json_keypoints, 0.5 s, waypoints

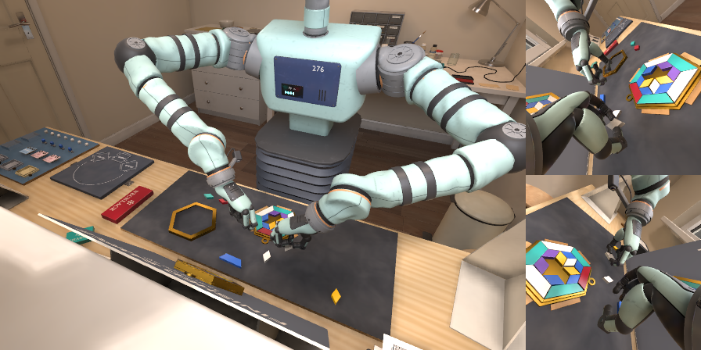R 487 -19 59, 1 4 -100, 43 90 4, 14, tips 14 21 90, 14 58 92, 5 37 61. L 494 99 42, 2 -3 -100, -32 95 -4, 6, tips 14 -26 90, 15 -51 92, 6 -37 53. Base. Camera 891 210 543, -74 -33 -59, -41 91 1
{"right": {"points": [485.8, -23.7, 178.8, 479.7, -34.5, 58.2, 494.3, -4.1, 59.5], "thumb": [13.9, 20.8, 90.2], "index": [14.3, 57.9, 91.6], "middle": [4.9, 36.5, 61.3]}, "left": {"points": [492.2, 102.9, 162.0, 490.1, 111.2, 41.6, 498.2, 87.0, 42.5], "thumb": [14.4, -25.6, 89.9], "index": [15.3, -50.5, 91.6], "middle": [5.5, -37.0, 53.4]}, "base": [0.0, 0.0, 0.000]}

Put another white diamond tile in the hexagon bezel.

{"right": {"points": [512.8, -45.8, 174.6, 507.8, -57.0, 54.0, 521.4, -25.7, 55.4], "thumb": [14.0, 21.1, 90.2], "index": [14.2, 57.5, 91.7], "middle": [4.8, 36.8, 61.6]}, "left": {"points": [439.7, 43.7, 170.7, 441.3, 49.1, 50.4, 435.8, 29.9, 51.2], "thumb": [14.8, -31.0, 87.7], "index": [16.3, -44.7, 89.0], "middle": [5.5, -37.0, 53.3]}, "base": [0.1, -0.2, 0.000]}
